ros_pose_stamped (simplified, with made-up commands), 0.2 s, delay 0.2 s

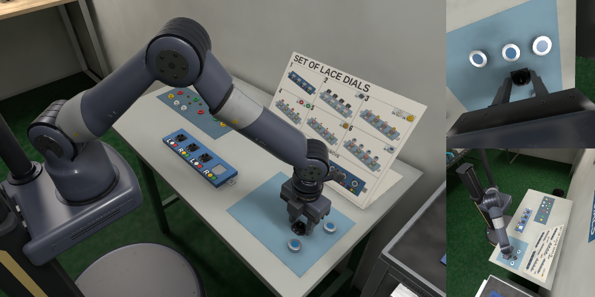R 424 -422 21, 1 1 -100, 1 -100 -1, 42. Base. Camera -6 -703 710, 45 61 -65, 77 -63 -6
pose: {position: {x: 0.4242, y: -0.4219, z: 0.0209}, orientation: {x: -1.000, y: -0.006, z: -0.005, w: 0.004}}
gripper: {position: 0.0421}
base: {forward: 0.0000, left: 0.0000, turn_left: 0.000}

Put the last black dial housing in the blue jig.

pose: {position: {x: 0.4238, y: -0.4221, z: 0.0184}, orientation: {x: -1.000, y: -0.006, z: -0.005, w: 0.004}}
gripper: {position: 0.0271}
base: {forward: 0.0002, left: 0.0002, turn_left: 0.000}
